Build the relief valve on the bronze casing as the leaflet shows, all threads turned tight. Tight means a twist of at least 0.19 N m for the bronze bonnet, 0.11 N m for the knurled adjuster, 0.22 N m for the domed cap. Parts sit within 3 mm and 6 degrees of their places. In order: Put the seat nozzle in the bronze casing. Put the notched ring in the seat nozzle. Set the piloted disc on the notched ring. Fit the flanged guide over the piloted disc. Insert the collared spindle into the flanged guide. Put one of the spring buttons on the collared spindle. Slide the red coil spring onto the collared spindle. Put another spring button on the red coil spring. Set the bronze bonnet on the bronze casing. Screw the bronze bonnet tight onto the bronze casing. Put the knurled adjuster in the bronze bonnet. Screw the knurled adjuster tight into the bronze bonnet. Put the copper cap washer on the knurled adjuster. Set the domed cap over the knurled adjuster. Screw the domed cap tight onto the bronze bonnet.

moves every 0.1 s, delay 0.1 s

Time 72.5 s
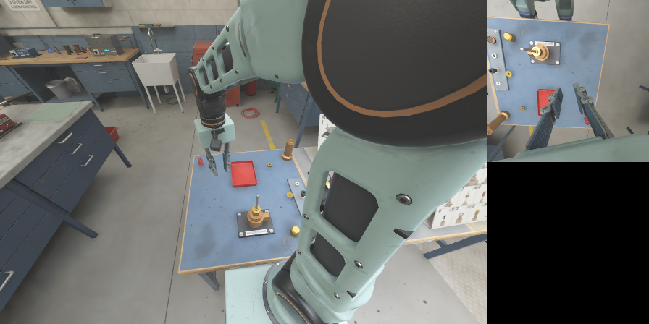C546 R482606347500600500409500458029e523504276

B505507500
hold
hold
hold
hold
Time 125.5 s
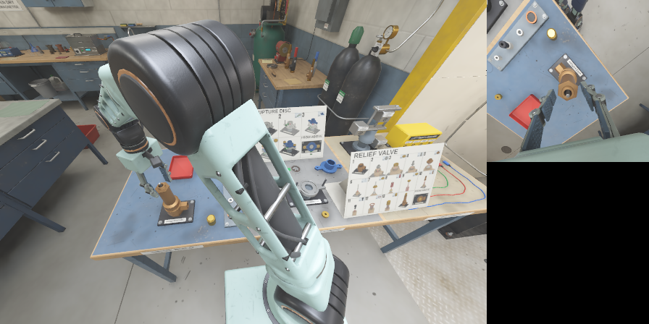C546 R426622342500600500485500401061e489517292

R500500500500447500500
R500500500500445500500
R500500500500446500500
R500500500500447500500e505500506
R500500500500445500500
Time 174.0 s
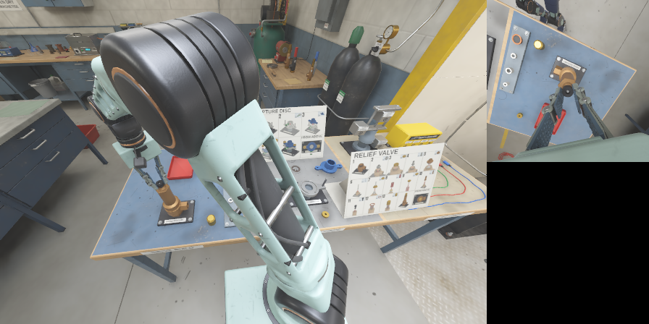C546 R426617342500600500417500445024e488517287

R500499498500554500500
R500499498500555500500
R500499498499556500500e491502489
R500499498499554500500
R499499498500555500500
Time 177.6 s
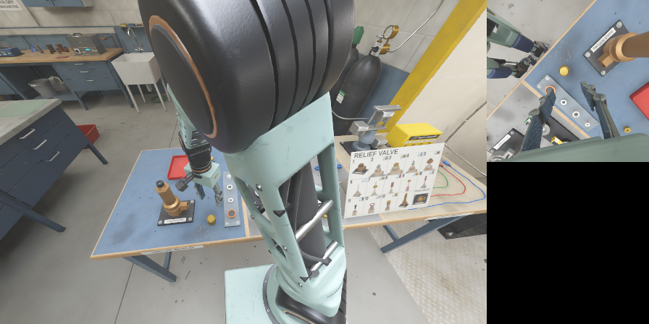C545 R473643338500600500403500523062e502510285

R532530498500466500500
R527524498500473500500
R519517499500481500500
R512511499500488499500
R506506499500494499500
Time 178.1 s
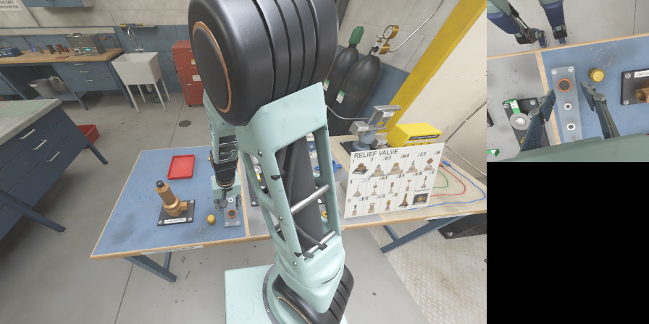C546 R487656337499600500404499472062e504512294

hold
hold
hold
hold
R500509501500500500492
R501517501
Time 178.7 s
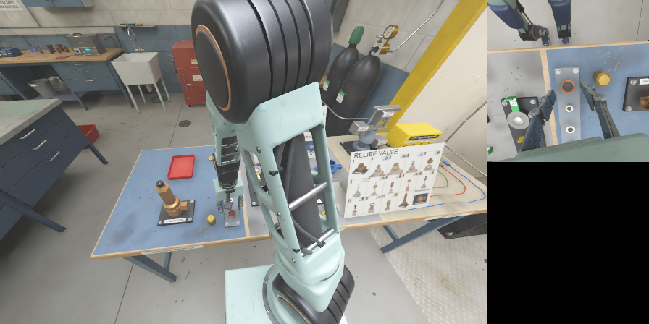C545 R488658337500600500405500469062e503513296

R501519500
R501514500
R501508499
hold
hold
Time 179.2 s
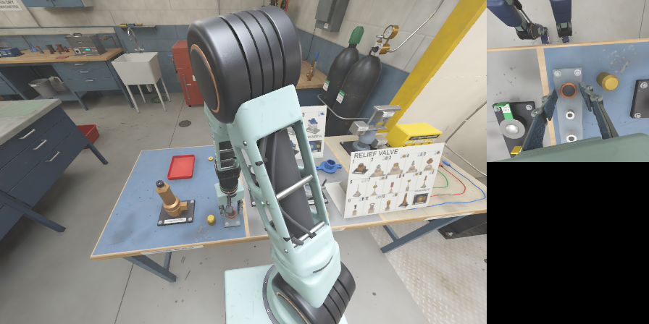C546 R489665337500600500405500469054e500516301

R499500500501500500472
hold
R500500500
hold
hold
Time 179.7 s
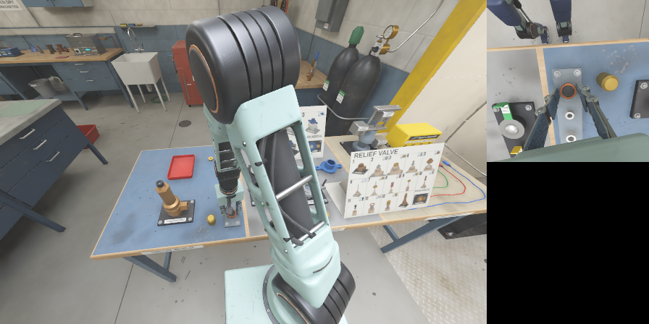C546 R488665337500600500405500469038e500516300

hold
hold
hold
R499491500
R497480500
R490471500
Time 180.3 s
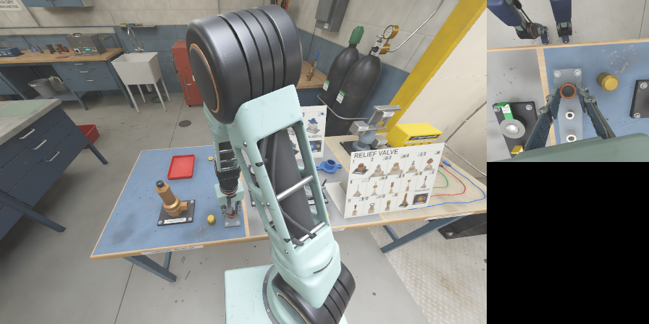C546 R488663337500600500405500469037e502514297

R482465500
R474463500
R468461500
R466462500499500500500
R466462499
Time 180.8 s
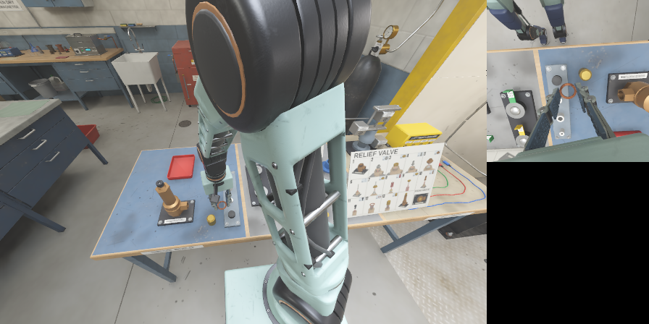C545 R476643337500600501405500469037e506508284

R466463499
R465463500
R463463500
R463464500
R462465500
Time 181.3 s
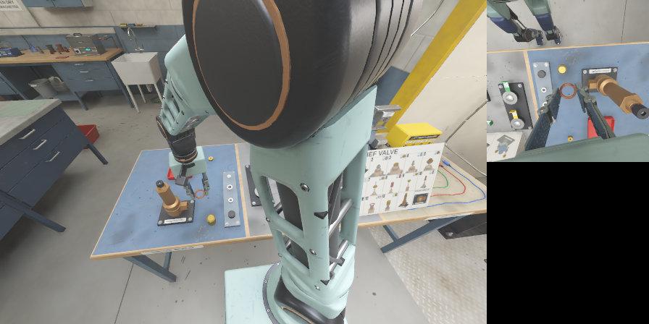C546 R457622337500600500405500469037e506507280

R461467501
R459473503e479507502
R457481505
R460494507
R467504508
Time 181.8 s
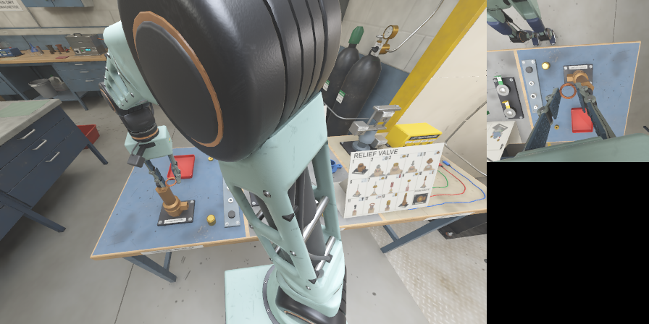C545 R435608339501600500405500469037e495512283

R477508507
R485507505
R493504502
R498501501
hold
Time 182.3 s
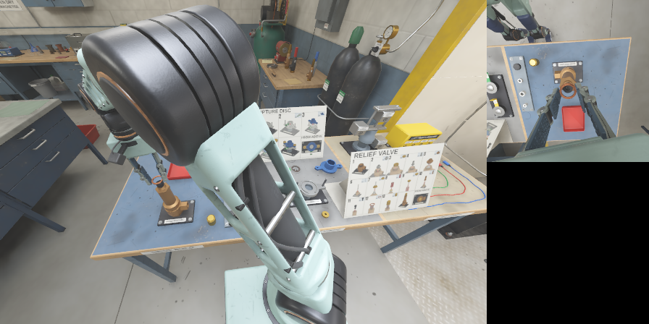C546 R426611341500600500405500469037e489516286

hold
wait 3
R500505500
R501509500
R500510500
R500508500
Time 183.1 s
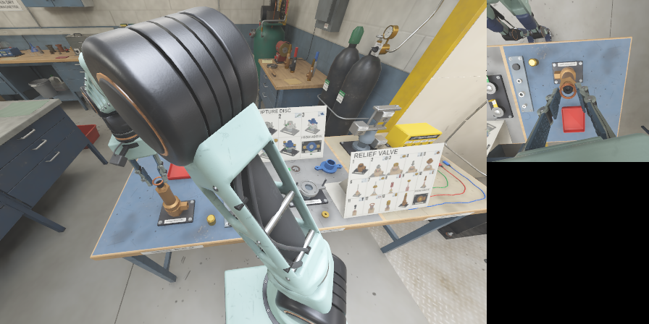C546 R426613341500600500405500469037e488516286

R500507500
R500508500
R500509500
R500510500
R500510500
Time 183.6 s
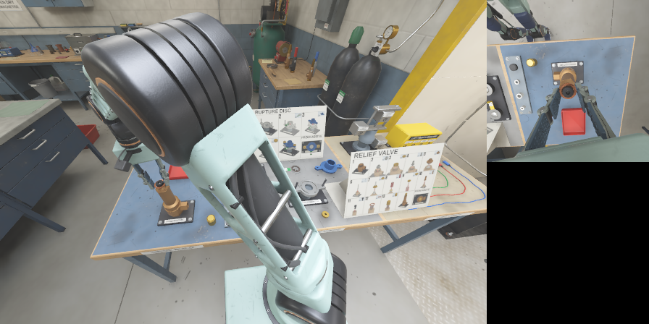C546 R426618341500600500405500469037e487517287

R500509500
hold
hold
R500500500
hold
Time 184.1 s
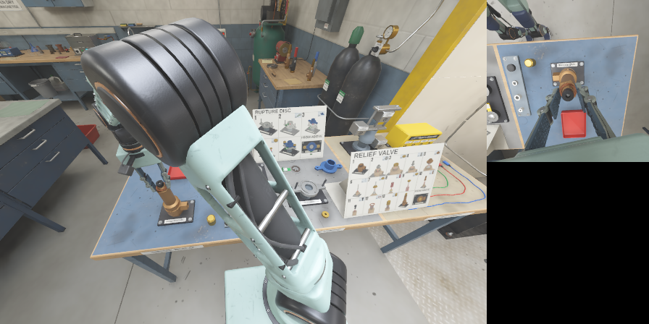C545 R426621341500600500405500469037e487517287

R500500500500500500512
hold
hold
hold
hold
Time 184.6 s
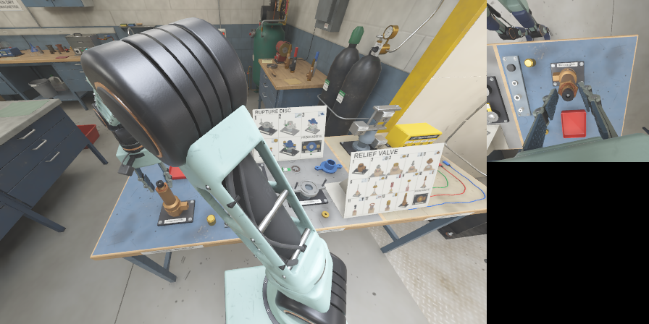C546 R426621341500600500405500469049e487517287

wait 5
R500489500
R500479500500500500511
R501476499
R502480496500498500500
R508488487500497500500
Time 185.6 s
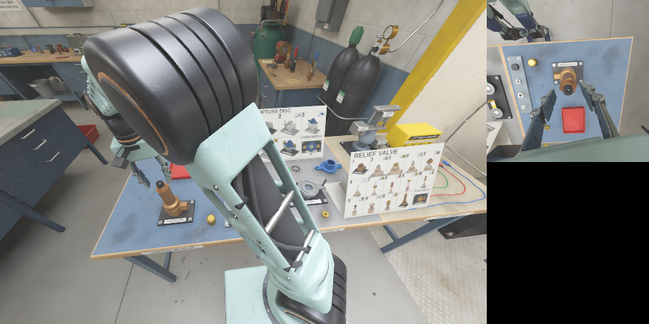C546 R426612341500600500405500468060e490515285

R516498476500497500500
R525511472500496500500
R532523474500495499500
R534532483500495499500
R534538492499495500500
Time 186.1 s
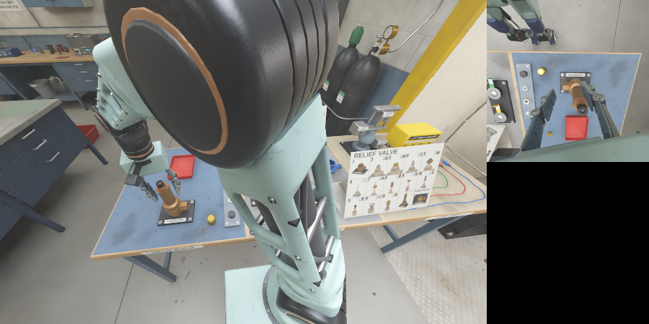C545 R440620328500600501408500460060e501509279

R534542500499496500500
R533543504500496500500
R533543504500495500500
R532541504500495499500
R529537504500496499500
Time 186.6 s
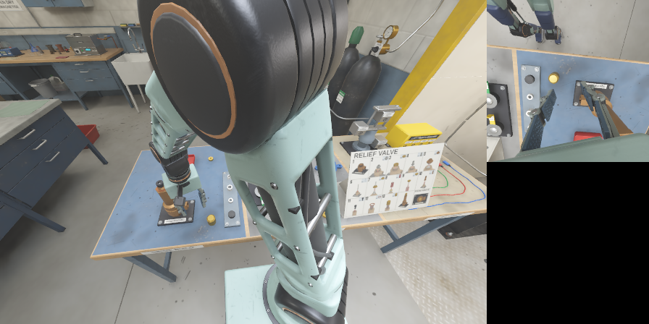C545 R458643329500600500412500452060e500510284

R523531504500497500500
R518523503e493505509
R512515502501499500500
R505507501
hold
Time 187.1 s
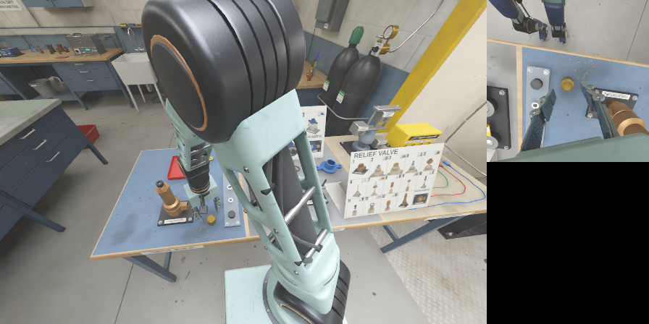C545 R467654331500600500414500449060e497513289

hold
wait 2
R500509500500500500492
R500519501
R499523501
R500522501
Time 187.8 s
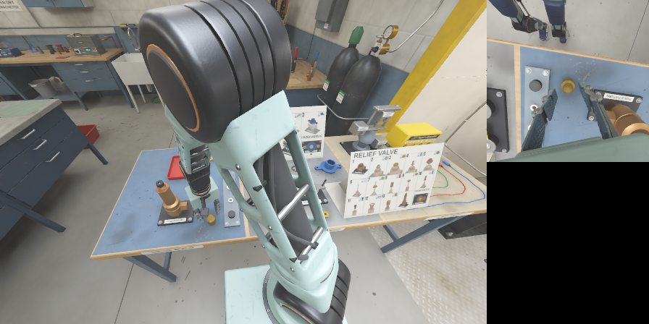C546 R467659331500600500414500449052e493516293

R500518500
R500514500
R500509500
hold
hold
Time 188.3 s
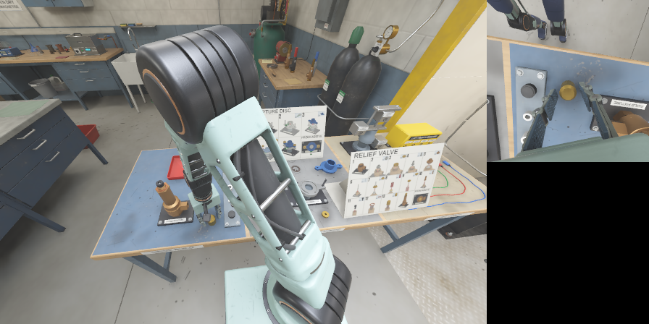C546 R467667331500600500414500449052e490519297

R500499500500500500472
hold
hold
hold
hold
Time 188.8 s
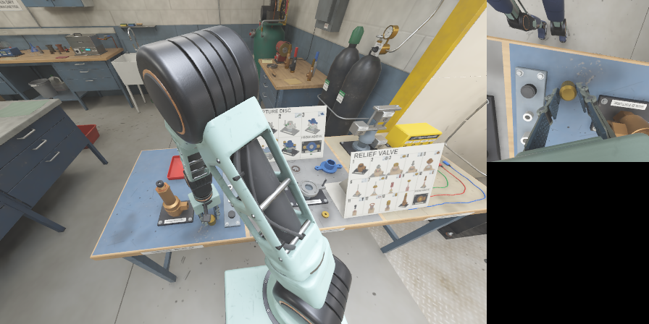C545 R467667331500600500414500449035e490519297

hold
hold
hold
R499491500500492500500
R498481500500483500500
R495469499500474500500
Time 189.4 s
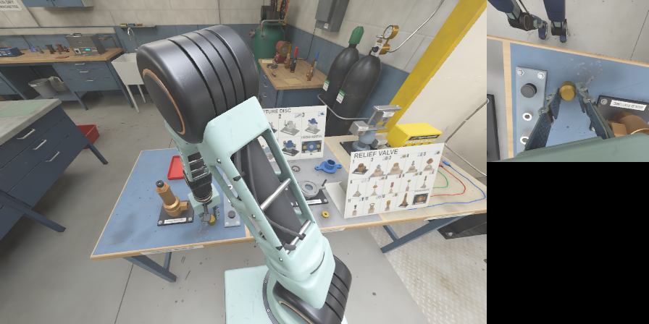C546 R466664331500600500418500442035e493517295

R491462499500467500500
R487458499500460500500
R484457500500455500500
R483458500499454499500
R482457499499452500500
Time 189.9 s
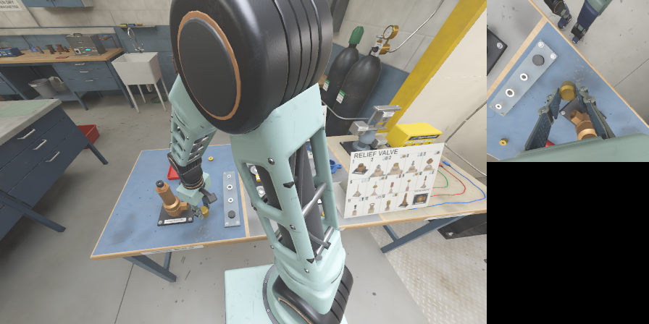C546 R460643330500600500476500403035e505509288

R482458499500453500500
R482457500500453500500
R480459500500453500500
R478460500500453500500
R475462502500453500500
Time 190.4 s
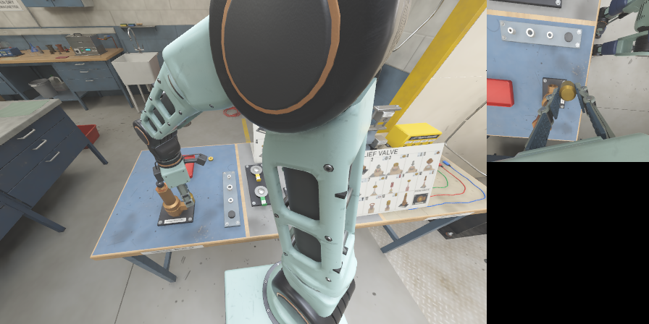C546 R450620330500600500561500421035e511507284

R472466504500453500500e492503503
R468474507500453500500
R466484509500455500500
R469492512500460500500
R475499512500469501500
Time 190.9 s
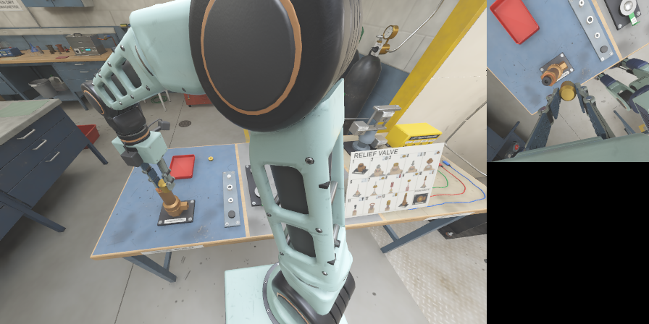C545 R433606334501600500600499495035e503511291

R482502509500479501500
R488502507500486501500
R494501504500493501500
hold
hold
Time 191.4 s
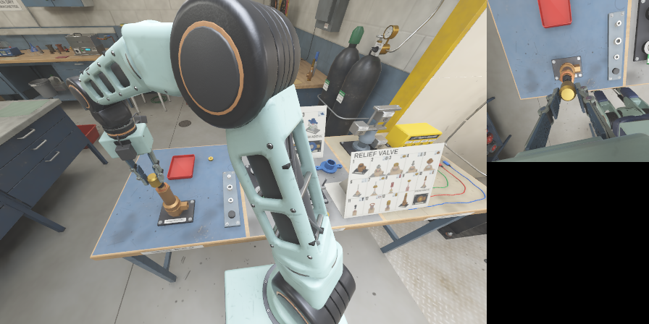C546 R426607338500600500597500525035e500514295

hold
R500500500
hold
hold
R500503506
R499506512
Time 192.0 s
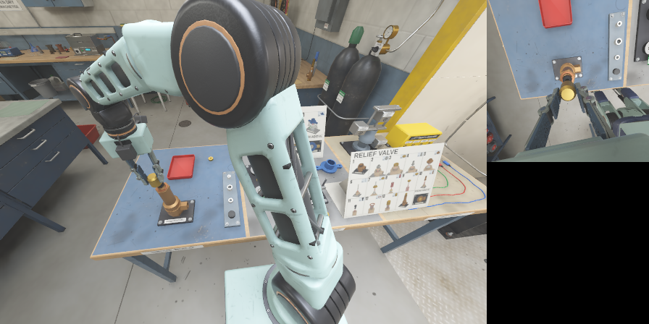C545 R426607339500600500597500524035e499514296

R499508511
R500507505
R500506501
R500507500
R500510500
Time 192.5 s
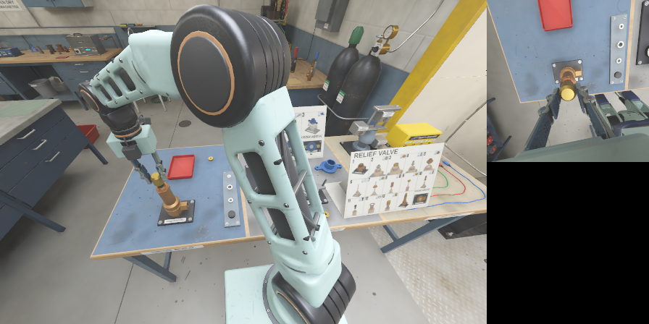C545 R426611342500600500597500524035e498516298

R500511500
R500510500
R500509500
hold
R500504501500503500500
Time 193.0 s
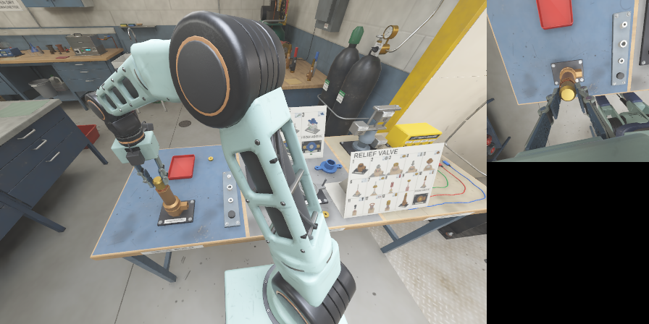C545 R426615342500600500597500524035e497517299

R500504501500516500500
R500504501500531500500
R500504501500539500500
R500503501500538500500
R500500501500524500500
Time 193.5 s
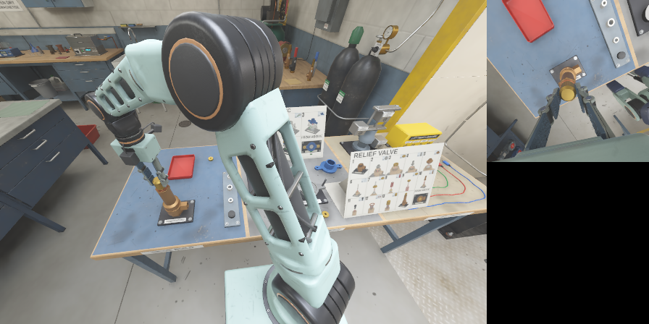C545 R426615342500600500596500473035e496516297

R500497501500510500500
R500496501
hold
hold
R500498500500508500500
R500500500500518500500
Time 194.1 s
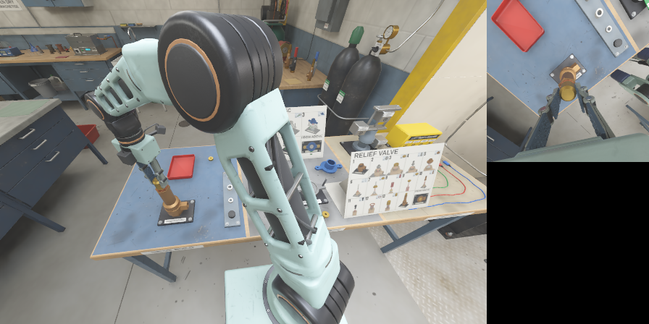C546 R426615341500600500593500464035e496516296

R500501500500533500500
R500501500500546500500e492500491
R500501500500551500500
R500501500500552500500
R500501500500553500500
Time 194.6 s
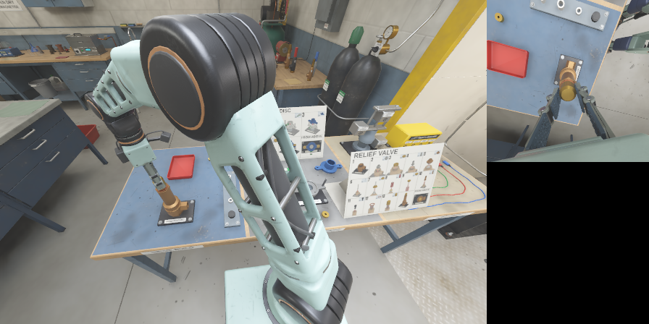C545 R426615342500600500543500410035e493516292

R500501500500553500500
R500501500499553500500
R500501500499554500500
R500501500500554500500
R500501499500553500500e492501491
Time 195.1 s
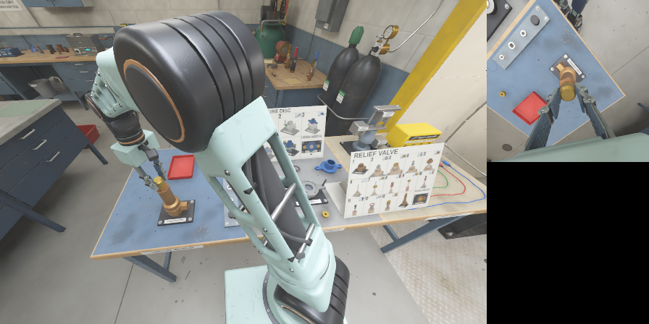C545 R426615342500600500448500415035e490516289

R500501499499553500500
R500500499500554500500
R500500499500554500500
R500500499500554500500
R500500499500554500500
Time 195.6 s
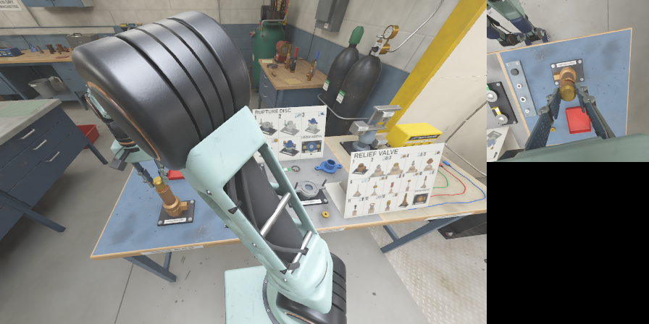C546 R426616342500600500400500499035e486517284

R499500499500553500500e491503490
R499500499500552500500
R499500499500553500500
R499500499500554501500
R499500499500553501500
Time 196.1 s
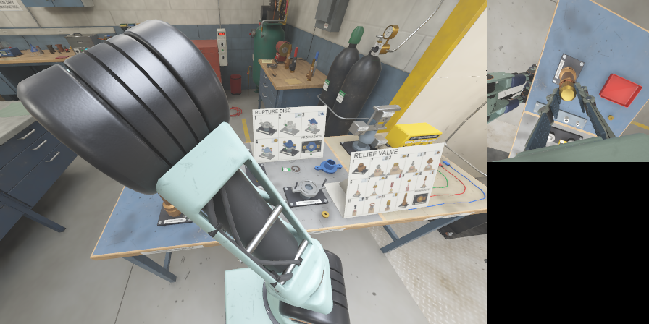C546 R426616342500600500445500584035e482518279

R499500499500554500500
R499500499500550500500e489506490
R499500500500532500500
hold
hold
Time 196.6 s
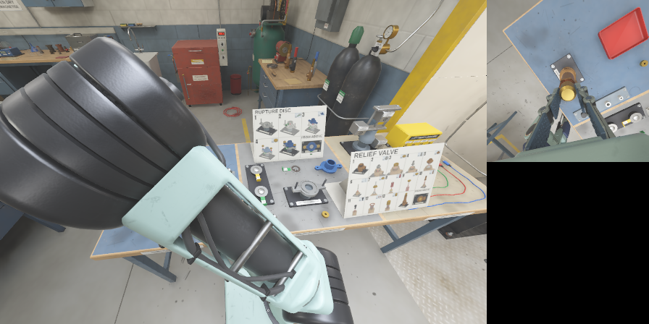C545 R426615342500600500520500598035e478520276

hold
R499500500500500500512
hold
hold
R500500500500499500500
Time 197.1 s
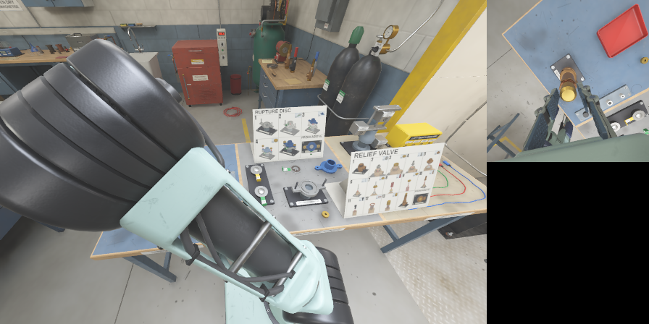C545 R426615342500600500521500598047e478520276

R500500500500487500500
R500500500500465500500
R501500501500450500500
R501500501500444500500
R500500500500444500500
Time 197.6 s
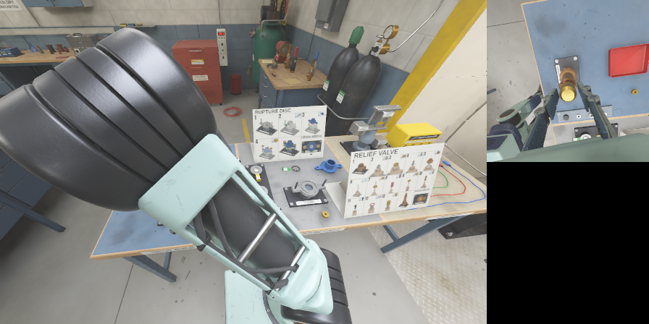C546 R426616342500600500457500590047e482518279

R500500499500444500500
R500500500500445500500
R500500500500445500500
R500500500500444500500e505498507
R500500500499445500500
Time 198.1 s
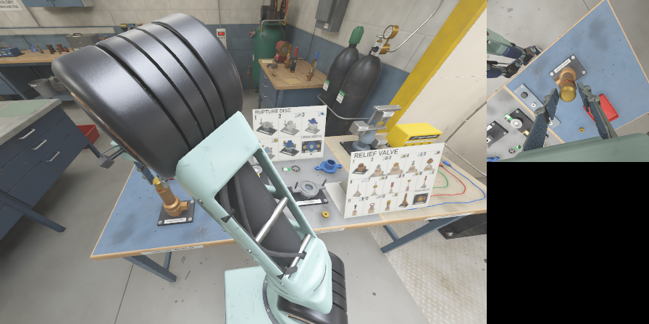C546 R426616342500600501400500508047e486517284

R500500500499444500500
R500500501500445500500
R500500500500445500500
R500500500500445500500
R500500500500444500500
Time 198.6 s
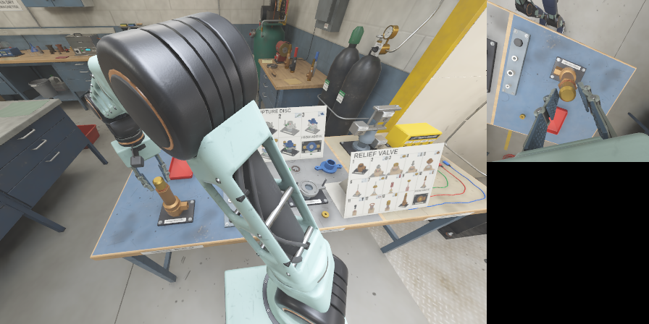C545 R426616342500600500444500417047e490516289

R500500500500445500500
R500500500500444500500e505499505
R500500500500445500500
R500500500500444500500
R500500500500446500500
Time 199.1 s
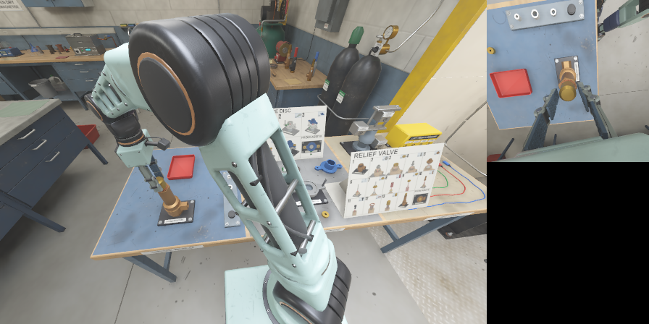C545 R426616342500600500544500410047e493516293

R500500500500445500500
R500500500499445500500
R500500500499444500500
R500500500500445500500
R500500500500453501500e504500504
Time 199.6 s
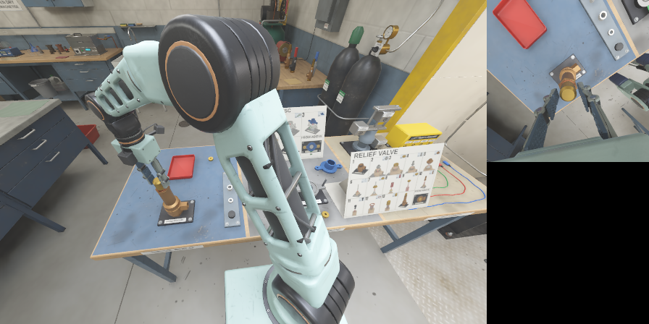C546 R426616342500600500600500492047e496517298

R500500500500467501500
R500500500500482500500
R500500500500493500500
hold
hold
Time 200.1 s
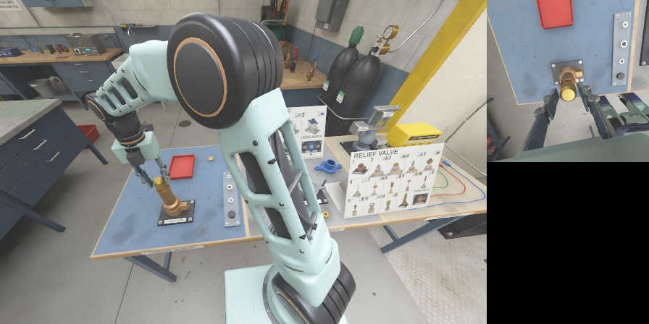C546 R426616342500600500597500525047e497517299

R500500500500501500476
hold
hold
hold
hold
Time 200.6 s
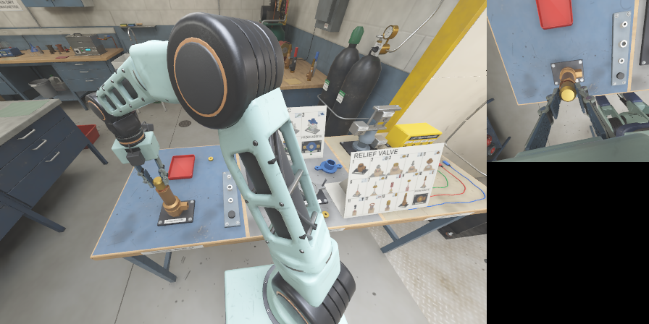C546 R426616342500600500597500524035e497517299

hold
R500500500500503500500
R500500500500522500500
R500500500500542500500
R500500500500550500500
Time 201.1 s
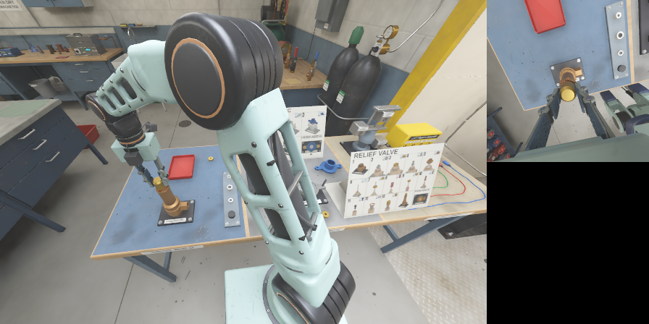C545 R426616342500600500600500492035e496516298

R499500500500552500500
R499500500500553500500
R499500500500553500500
R499500500500553500500
R499500500500552500500
